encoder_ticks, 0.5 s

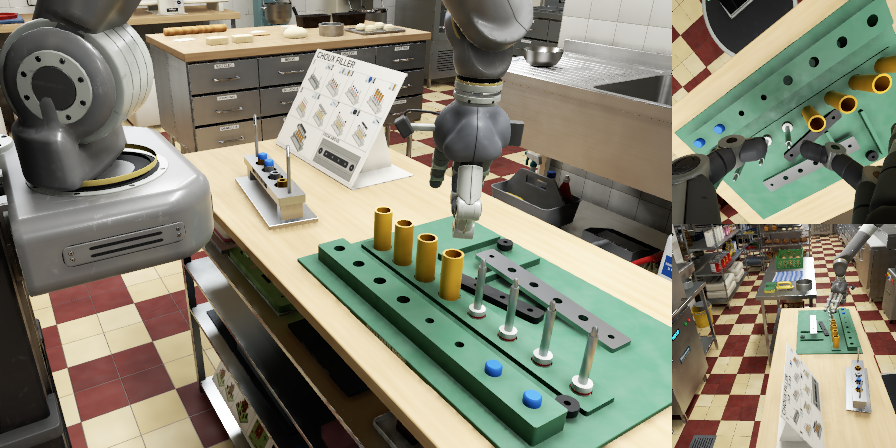R joints 31 27 21 118 -25 46 -66, 510 -100 1019, -2 2 -100, 61 79 0, 36, tips 0 -31 158, 30 125 157, 0 28 160, -30 122 159. Torso joints 868. Base. Camera -19 -650 1375, 46 78 -44, 86 -51 0
2405,2354,2290,3390,1758,2566,1302,36,0,-31,158,30,125,157,0,28,160,-30,122,159,868,0,0,2048

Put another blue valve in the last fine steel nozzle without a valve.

2515,2392,2218,3375,1786,2511,1293,36,0,-31,158,30,124,158,0,28,160,-30,126,156,868,0,0,2048
